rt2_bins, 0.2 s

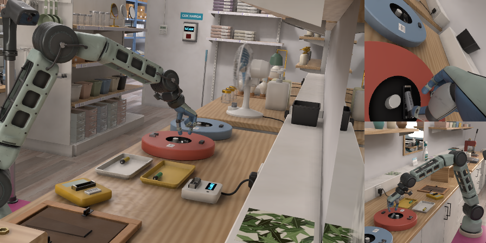R 704 456 936, 7 -9 -99, 64 77 -2, 16, tips 13 19 105, 13 59 105, 5 37 62, -8 34 55, -18 33 50. Camera 1155 -1060 1321, -29 93 -21, 95 31 8

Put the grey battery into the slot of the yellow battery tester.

0 128 127 129 123 122 87 225 128 127 129 127 129 129 128 128 129 128 127 129 128 128 128
